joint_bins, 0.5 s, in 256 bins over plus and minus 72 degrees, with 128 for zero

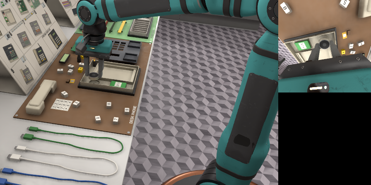R joints 6 -5 117 0 68 64, 575 -55 46, 0 0 -100, 94 33 0, 34. Camera 49 745 635, 33 -75 -57, -89 -45 8

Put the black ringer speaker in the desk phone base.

128 128 130 128 126 128 2
